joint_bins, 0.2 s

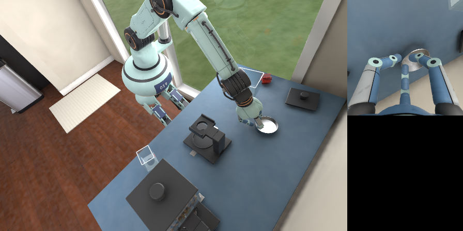R joints 5 40 86 31 29 -62, 620 -3 33, 32 20 -92, 79 48 38, 20, tips 0 -18 147, 16 9 146, -15 9 147. Torso joints 175. Base. Camera 747 -443 686, -54 32 -78, 71 67 -22

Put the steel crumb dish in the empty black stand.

127 132 125 129 127 127 18 128 132 128 125 127 128 132 126 128 128 128 128 128
